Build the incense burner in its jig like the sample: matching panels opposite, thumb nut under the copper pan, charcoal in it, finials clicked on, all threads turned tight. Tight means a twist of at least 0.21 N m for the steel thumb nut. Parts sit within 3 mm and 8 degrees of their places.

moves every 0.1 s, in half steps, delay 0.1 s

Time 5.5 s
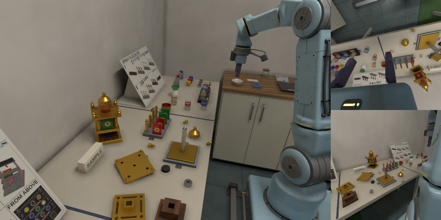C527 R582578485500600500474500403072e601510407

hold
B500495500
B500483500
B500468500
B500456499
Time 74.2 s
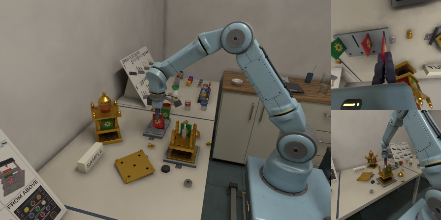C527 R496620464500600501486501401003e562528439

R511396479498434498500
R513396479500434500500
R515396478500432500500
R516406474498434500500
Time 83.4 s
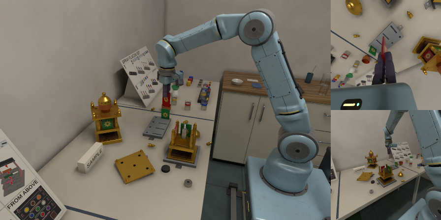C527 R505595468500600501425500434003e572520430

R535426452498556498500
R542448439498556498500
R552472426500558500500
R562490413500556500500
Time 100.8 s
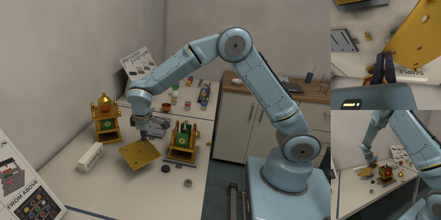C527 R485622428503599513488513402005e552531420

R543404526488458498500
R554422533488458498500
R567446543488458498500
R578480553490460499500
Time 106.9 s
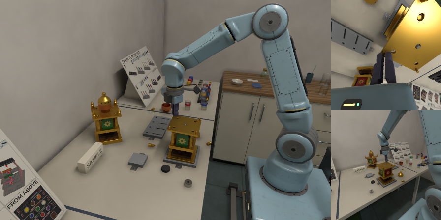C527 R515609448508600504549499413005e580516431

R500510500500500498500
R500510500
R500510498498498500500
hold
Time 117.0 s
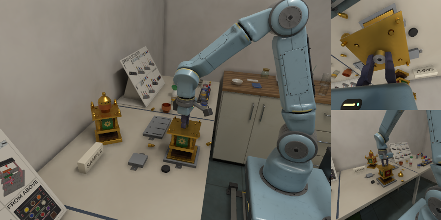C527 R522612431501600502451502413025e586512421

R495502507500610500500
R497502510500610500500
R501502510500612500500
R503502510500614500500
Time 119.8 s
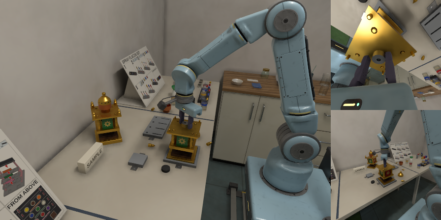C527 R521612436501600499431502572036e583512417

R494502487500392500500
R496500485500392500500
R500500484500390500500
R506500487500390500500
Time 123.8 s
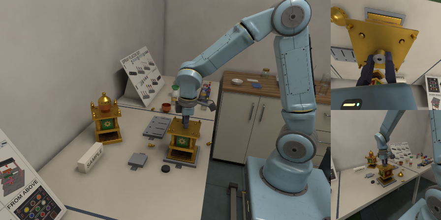C527 R523612430500600502502502400025e588512422

R492502503500608500500
R493502505500608500500
R495502505500608500500
R497502508500608500500
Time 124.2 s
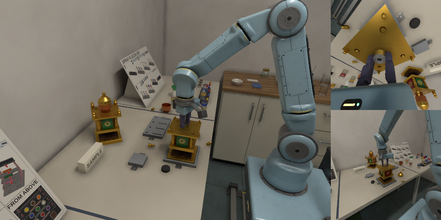C527 R521612431501600501429502430025e585512420

R499502508500610500500
R501502508500612500500
R503502508500612500500
R505502507500610500500
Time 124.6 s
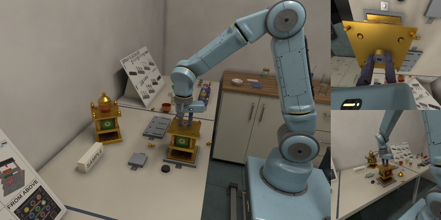C527 R520612434502600500400502506025e583513418

R507502507500608500500
R507502505500608500500
R510502503500608500500e505498495
R510502501500606500500
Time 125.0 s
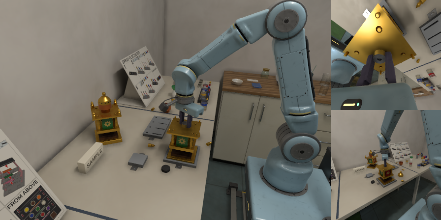C527 R522612436501600499437502578025e583512416

R510502499500606500500
R510502497500602500500
R509502495500592500500
R504502497500554500500
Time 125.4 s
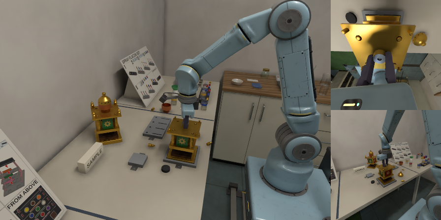C527 R524612436500600498512502599025e585512414

R500502498500518500511
hold
hold
hold
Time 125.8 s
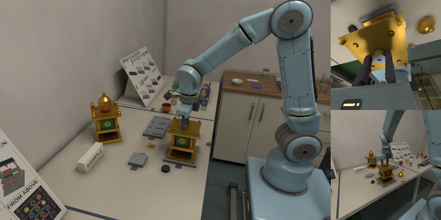C527 R525612436499600499535502594036e585512413

R500500498
R500500500500494500500
R499500504498480500500
R493500505498444500500
R489500505500412500500
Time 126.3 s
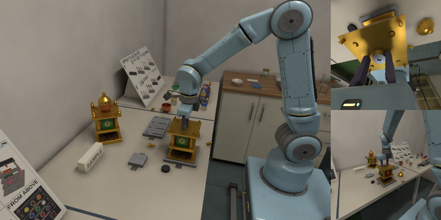C527 R525612437499600498529502596036e585512413

R486500500500400500500
R486500498500396500500
R487502494500392500500
R487500490500390500500
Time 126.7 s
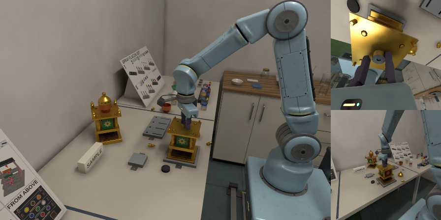C527 R522612437501600498460502592036e583512416

R489500489500390500500
R492500487500392500500
R496500485500392500500
R498500486500390498500
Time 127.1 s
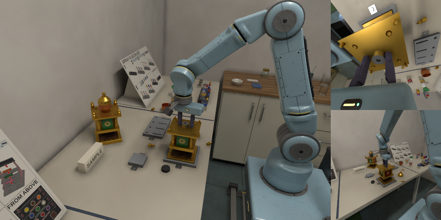C527 R520612434501600500405501532036e583513418

R502500486500392498500e506498515
R504500484500390500500
R510500487500390500500
R511500489500392500500
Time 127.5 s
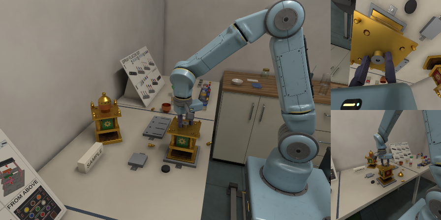C527 R520612431502600501413502450036e584512420

R511500491500392500500
R513500494500394500500
R515500496500394500500
R514500500500400500500
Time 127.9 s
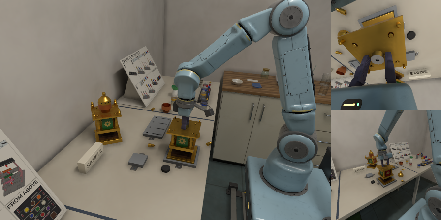C527 R522612429500600502478502403036e587512421

R514500502500400500500
R514500504500402500500
R511500508500402500500
R509500509500404500500
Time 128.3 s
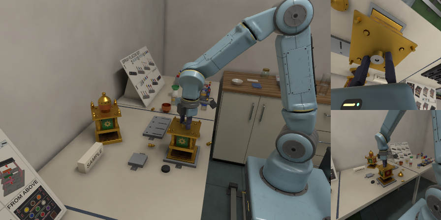C527 R526612430499600502550502414036e590511423

R509500511500406500500
R507500511500406500500
R504500513500404500500
R500500514500402500500e507504527
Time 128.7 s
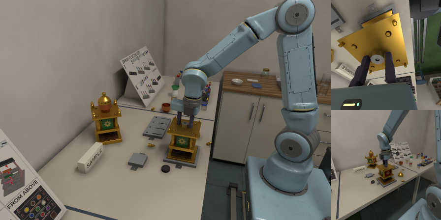C527 R527612432498600501595502469036e592511425

R496500514500402500500
R495500509500420500496
R494500503500460500500
R496500499500488500479
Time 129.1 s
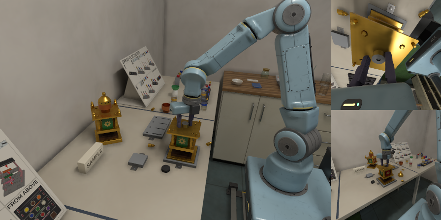C527 R527612434498600500593502537036e593512430

R498500500
hold
hold
hold
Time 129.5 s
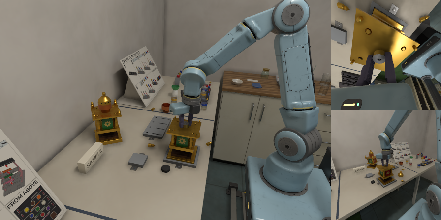C527 R526612434498600500591502542025e593512431

hold
hold
hold
R501500496500544500500
R501500490500586500500
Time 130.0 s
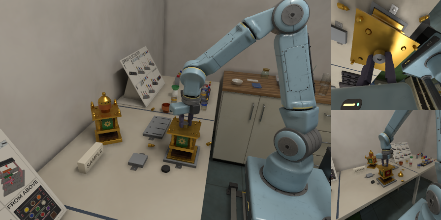C527 R526612434498600500592502538025e593512431

R499500490500600500500
R499500490500600500500
R497500490500598502500
R495500491500596500500
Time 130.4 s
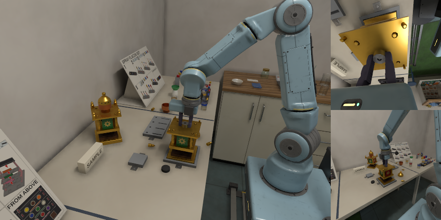C527 R526612432498600501594502465025e592511426

R495500493500596500500
R495500493500598502500
R493500495500596500500
R492500497500598500500
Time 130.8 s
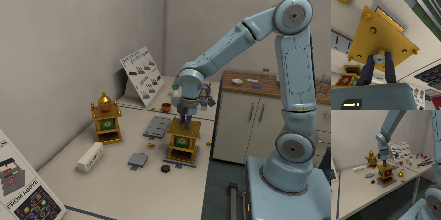C527 R525612431499600502547502412025e590511423

R492500497500602500500
R492500499500602500500
R492500501500606500500
R494500503500608500500
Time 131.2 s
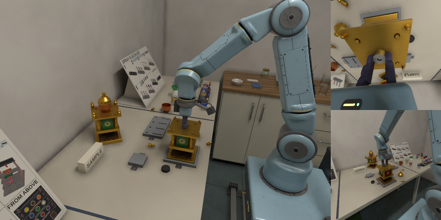C527 R522612431500600502472502404025e587512421

R495500505500606500500
R495500505500606500500
R497500508500610500500e492502499
R499500508500612500500
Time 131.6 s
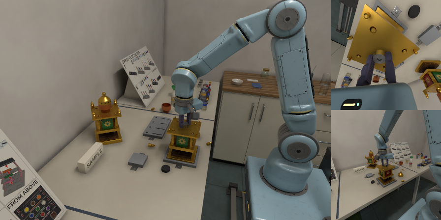C527 R520612432501600501411502455025e584512419

R501500508500610500500
R503500506500612500500
R505500507500610500500
R507500505498610500500
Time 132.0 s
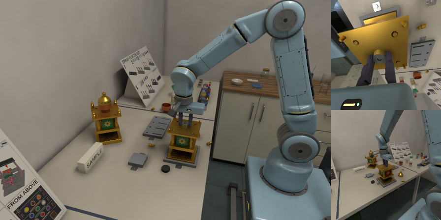C527 R521612435501600500407501537025e583512418

R508500503498608500500
R510500503500606500500
R510500501500606500500
R510500499500608500500
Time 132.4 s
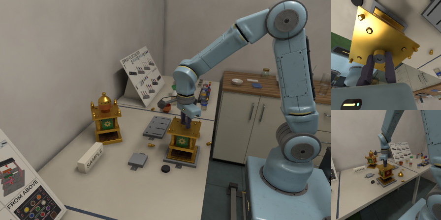C527 R523612436501600499463502593025e583512415

R510500497500604502500
R509500495500590502500
R504500497500552500500
R500500498500518500511
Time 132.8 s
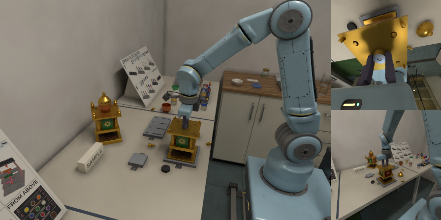C527 R525612436499600499532502595025e585511412

hold
hold
hold
hold
R500500502500492500500
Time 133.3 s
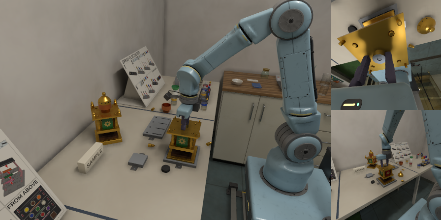C527 R525612436499600499536501593036e585511412

R497500504498478500500
R493500505498446500500
R489502505500414500500
R486500500500398500500
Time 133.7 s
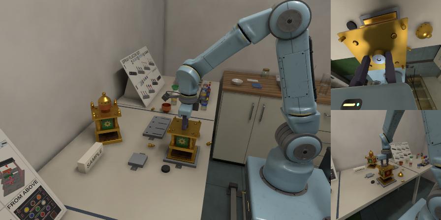C527 R524612437500600498516502599036e584512413

R484500496500394500500
R487500494500396500500e497504520
R489500492500394500500
R491500491500390500500
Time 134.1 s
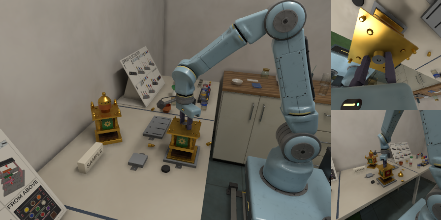C527 R521612436501600499442502581036e583513416

R492500485500388500500
R496500485500392500500
R498500486500390500500
R502500484500388500500
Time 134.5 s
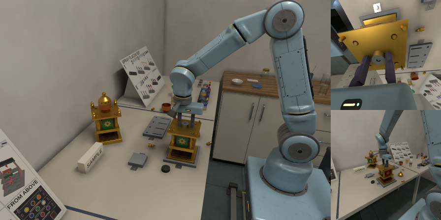C527 R520612434501600500401501512036e583513419

R504500484500390498500
R508500487500390500500
R509500489500388500500
R513500492500390500500
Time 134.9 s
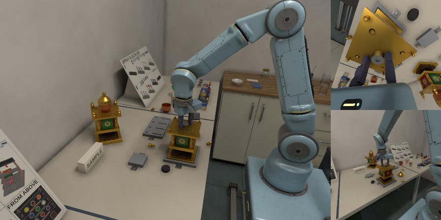C527 R520612430501600501425502434036e584512420

R513500494500394500500
R514500498500398500500
R516500500500398500500
R514500502500402500500
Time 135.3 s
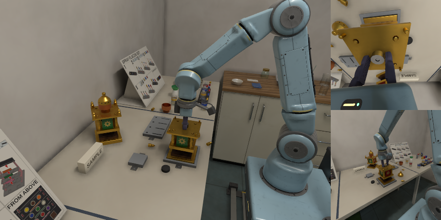C527 R523612429500600502497502400036e588512421

R512500504500404500500
R511500506500402500500
R511500509500406500500
R509500511500406500500e514500520
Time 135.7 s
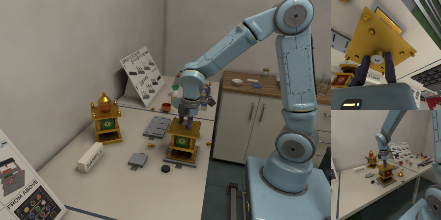C527 R526612430499600502566502425036e591511423

R506500513500404500500
R504500513500404500500
R500500512500404500500
R496500514500404500500
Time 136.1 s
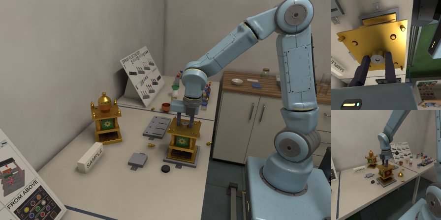C527 R528612433498600501599502488036e593511427

R495500509498420500496
R494500503498458500500
R494500499500490500479
hold
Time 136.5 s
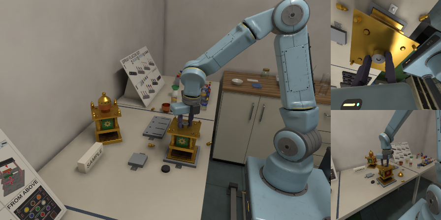C527 R527612435498600499591502541032e593512431

hold
hold
hold
hold
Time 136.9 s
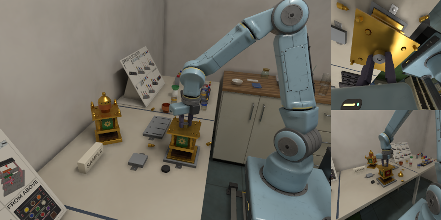C527 R526612434498600500591502542025e592512431

hold
hold
R501500496500544502500
R501500490500586502500
R499500490500600502500
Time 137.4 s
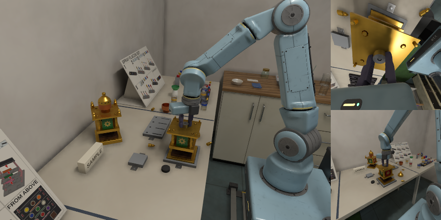C527 R527612434498600500598502520025e592512430

R499500490500596502500
R497500490500598502500
R495500491500596500500
R495500491500598500500
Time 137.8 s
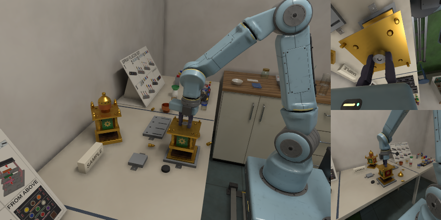C527 R526612432499600501586502448025e591511425

R495500493502596500500
R493500495502596500500
R492500497502600500500
R492500497502600500500
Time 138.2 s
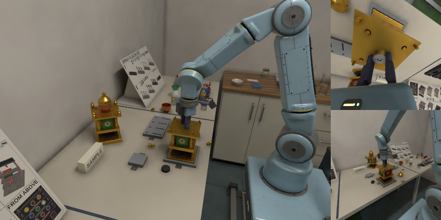C527 R524612430499600502530502405025e589511423

R492500499502604500500
R492500501502608500500
R494500503500608500500
R493500505500606500500
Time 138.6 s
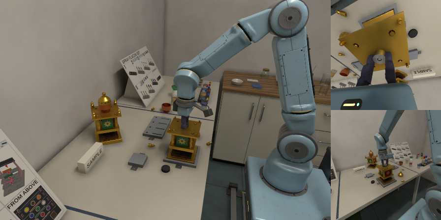C527 R522612431500600502453502412025e586512421

R495500505500608498500
R497500508500612498500e490502499
R499500508500612500500
R501500508500614500500
